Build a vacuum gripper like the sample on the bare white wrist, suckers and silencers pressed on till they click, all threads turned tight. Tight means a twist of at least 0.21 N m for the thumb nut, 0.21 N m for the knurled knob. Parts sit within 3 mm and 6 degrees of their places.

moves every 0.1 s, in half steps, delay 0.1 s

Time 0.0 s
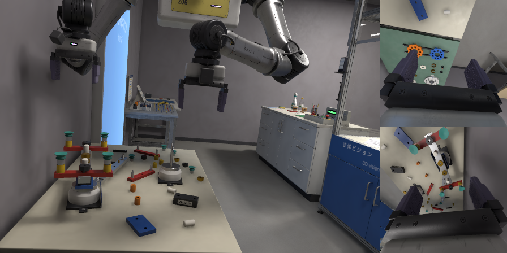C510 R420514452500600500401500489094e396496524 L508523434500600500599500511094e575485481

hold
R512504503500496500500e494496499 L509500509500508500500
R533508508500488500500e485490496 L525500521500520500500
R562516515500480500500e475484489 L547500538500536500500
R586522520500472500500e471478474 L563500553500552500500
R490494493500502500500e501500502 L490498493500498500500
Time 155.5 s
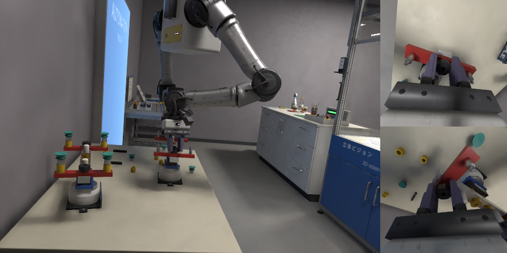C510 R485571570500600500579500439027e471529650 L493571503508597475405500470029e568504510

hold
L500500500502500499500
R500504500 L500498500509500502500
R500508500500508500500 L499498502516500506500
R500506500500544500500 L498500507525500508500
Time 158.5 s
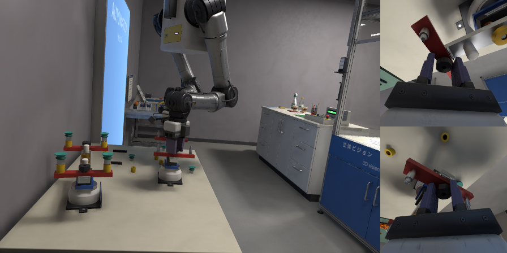C510 R485572570500600500571500570027e504519649 L492572505500600500544500590036e540520571

R500504500500606500500e500500500 L500500500500396500500e500500500
R500504500500600500500e494502502 L500500500500402500500e495500504
R500502500500564500500e494504502 L500500500500440500500e495500505
R500502500500524500500 L500500500500480500500
hold
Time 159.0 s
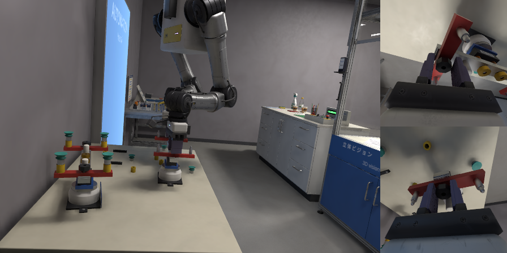C510 R485572570500600500600500500027e504519649 L492572505500600500470500595036e539521572

R500504500500500500510 L500500500500500500464
R500504500500500500509
hold
hold
hold
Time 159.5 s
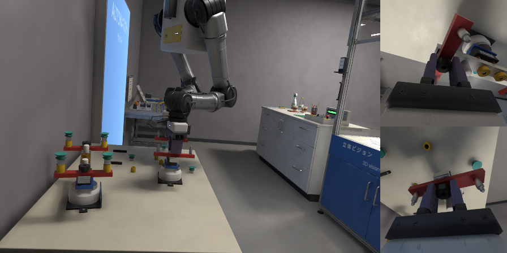C510 R485572570500600500600500500030e504519649 L492572505500600500470500595027e539521572

R500500500
R500498500500494500500
R500500500500456500500e494502502 L500502500
R500500500500418500500 L500504500500508500500
R500500500500400500500 L499504498500544500500
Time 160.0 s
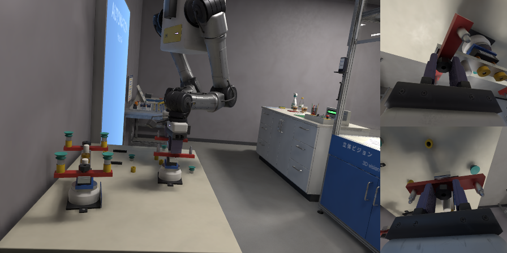C510 R485573570500600500598500522036e503519649 L492572505500600500471500596027e539521572

R498500501500396500500e420534512 L499504498500584500500e572492438
R499500498500396500500 L499504498500602500500
R498500499500398500500e414526503 L499504498500606500500e581480411
R498500501500398500500 L499504498500606500500
R498500501502396499500 L500504500500606500500e565472397
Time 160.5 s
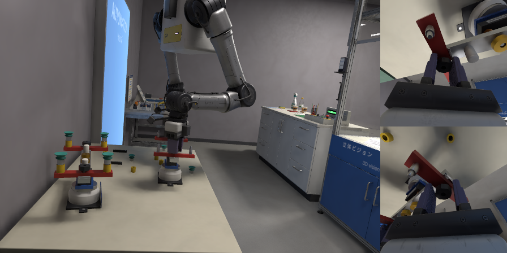C510 R485573570499600500536501593036e484527651 L492572505500600500549500587027e555518556

R500500500501396498500 L500504500500606500500
R499500498501398498500e414510483 L500504500500606500500
R500500500500398500500 L500504500500606500500
R498500501500398500500 L500504500500608500500
R499500502502398499500e421496470 L500504500500608500500
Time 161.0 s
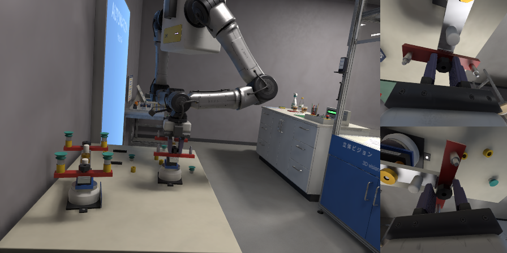C510 R485573570499600500442500582036e461530648 L492572505500600500600500507027e569509528

R498500499500398500500 L500504500500606500500
R499500498499396498500 L500504500500606500500
R502500499501396498500e427484456 L500504500500606500500
R500500500502398499500 L500504500500606500500
R498500501500398500500 L500504500500606500500
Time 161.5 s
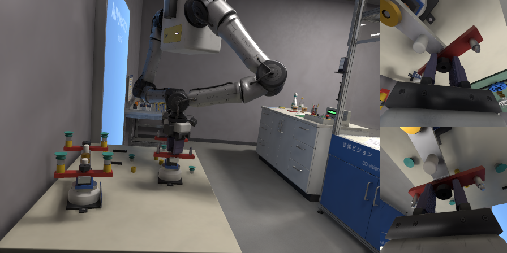C510 R485573570500600500400500498036e440527638 L492572505500600500560500420027e569498500

R500498500500396500500 L500504500500606500500
R499498498500396500500e442468441 L500504500500606500500
R500500500502398499500 L500504500500606500500
R498500501502398499500 L500504500499606498500
R500498500502398499500 L500504500500606500500
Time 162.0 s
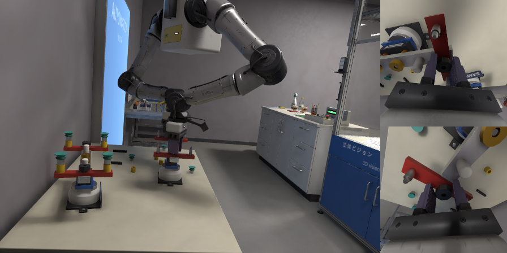C510 R485573570499600500446500416036e424520624 L492572505500600500465500406027e560488481

R500498500500398500500 L500504500500606500500
R500500500500398500500 L500504500499606498500
R500500500502396499500 L499502498500606500500
R498500501502396499500e483464455 L499502498500606500500
R498500501502404499464e494488485 L499502498500606500500
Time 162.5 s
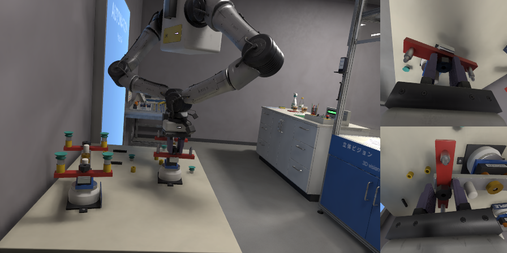C510 R485573570499600500541500409036e415508607 L492572505500600500403500478027e552482471

R501500502500442500500 L499502498500606500500
R500500500500480500500e499504504 L499502498498598501510
L499502498498562501509
hold
L499502498500504500500
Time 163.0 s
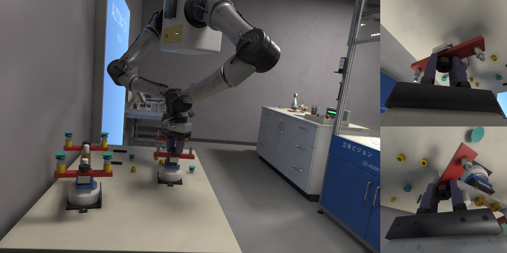C510 R485573570500600500571500429027e415507605 L492572505500600500414500552027e547479466

hold
hold
hold
hold
hold
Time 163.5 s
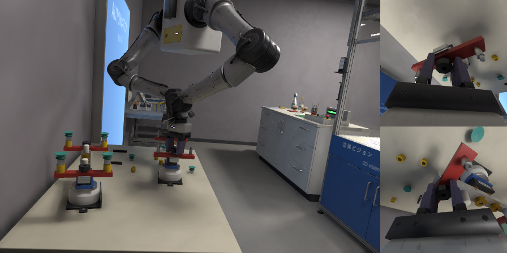C510 R485573570500600500570500429027e415507605 L492573505500600500415500552036e547479466

hold
R500500500500544500500 L501500502500456500500
R500500500500588500500 L501500502500414500500
R500500500500604500500 L501500502500398500500
R500500500500604500500 L498500499500396500500
R500500500500604500500 L498502499500396500500
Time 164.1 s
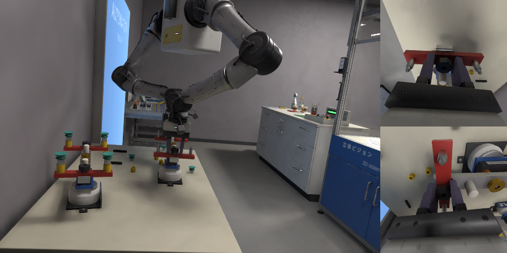C510 R485573570500600500516500401027e418514615 L492572505500600500400500493036e550481469

R500500500500602500500 L500502500500398500500e527518530
R500500500500604500500 L500500500500398500500
R500498500498604501500 L500500500500396500500
R500498500498602501500 L500500500500396500500
R500498500498602501500 L501500502500398500500
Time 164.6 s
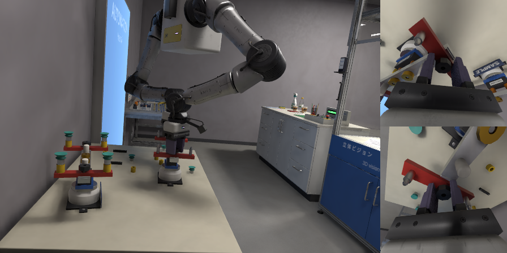C510 R485573570500600500427500432027e431524631 L492572505500600500450500413036e557485476

R500498500498604501500 L498500501500398500500
R501498502498604501500e564518542 L498502501500396500500
R501498502500604500500 L500502500499396498500
R501498502500602500500 L501500502498398501500e532538576
R501498502498602501500 L499500502498398501500
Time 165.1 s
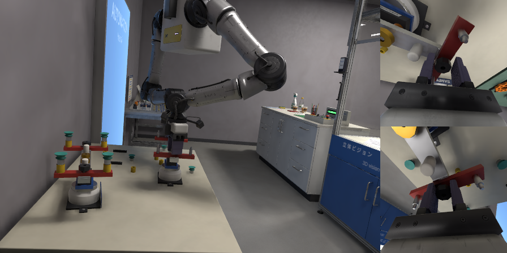C510 R485573570500600500403500523027e449529643 L492572505500600500545500410036e565493489

R501498502500604500500 L499502502500398500500
R501498502500604500500e581496523 L498502501500398500500
R501498502500602500500 L500500500498398501500
R501498502500602500500 L500500500498396501500
R500498500500604500500e584486510 L501502502500396500500
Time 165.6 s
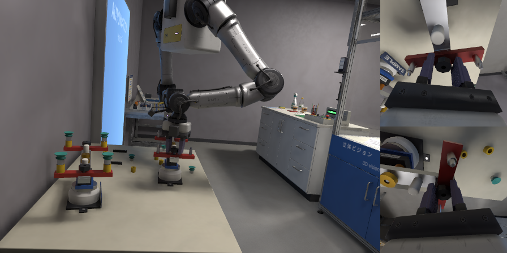C510 R485573570500600500474500597027e476528651 L492572505500600500600500497036e570506520

R500498500500604500500 L499502502500398500500
R500498500500604500500e583476500 L498500501498398501500
R502498499500604500500 L498500501498398501500
R502498499500604500500e580468490 L498500501500398500500e448532598
R500498500500604500500 L498500501500398500500
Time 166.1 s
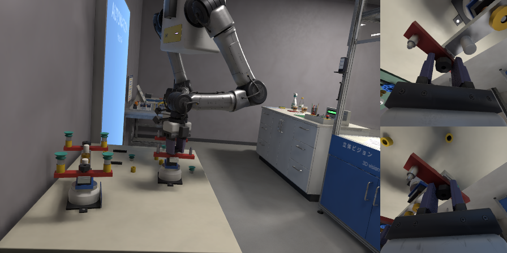C510 R485573570500600500566500575027e498522650 L492573505500600500558500581036e560516549

R500498500500602500500e553476487 L498500501498398499500
R500498500500602500500e515492496 L496500501499396498500e424520584
R500498500500596500500e500500500 L496500501500404500500
R500498500500560500500 L498500501498442501500
R500498500500522500500e499500498 L500500500498480499500
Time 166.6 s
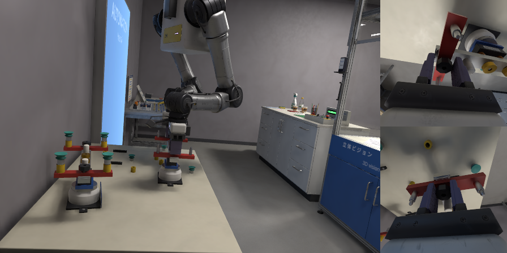C510 R485573570500600500600500501027e505518649 L492573505500600500478500597036e543520569

hold
R500498500500498500510 L499500502500502500464
R500498500500498500509
hold
hold
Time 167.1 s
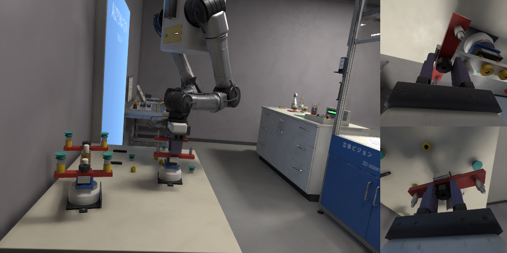C510 R485573570500600500600500499029e504519649 L492572505500600500477500597036e542520570

hold
hold
R499498498500492500500 L500500500500506500500
R499498498500456500500e494504500 L499500498500544500500
R499500498500418500500 L499500498500584500500
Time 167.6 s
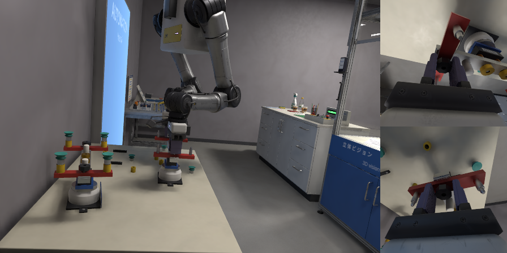C510 R485573570500600500600500506036e504519649 L492573505500600500482500598027e543520569

R501500498500400500500 L499500498500600500500e577484418
R498500501500396500500 L499500498500604500500
R500500500500396500500 L500500500500604500500
R498500501500396500500e416526503 L500500500500604500500e556470397
R498502501500398500500 L500500500500604500500
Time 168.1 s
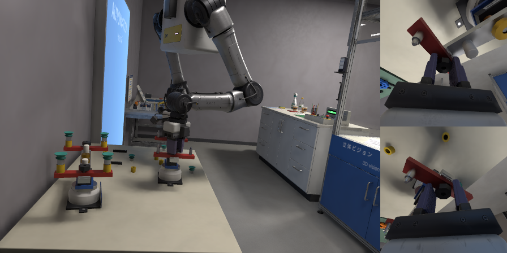C510 R485572570499600500554501584036e489525651 L492573505500600500569500572027e561516548

R498502501502398499500e413518493 L500500500500604500500
R500500500501396498500 L500500500500604500500
R499500498499396498500 L500500500499604498500
R500500500500398500500e417506480 L500500500499604498500
R500500500502398499500 L500500500500604500500
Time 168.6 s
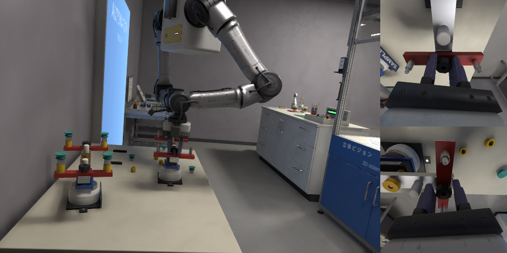C510 R485573570500600499459500591036e466530649 L492573505500600500598500482027e570506519

R498500501502398499500 L500500500499604498500
R500500500499398498500e422492466 L500500500499604498500
R500500500499396498500 L500500500500604500500
R500500500500396500500 L500500500500602500500
R502498499502398499500 L500500500499602498500
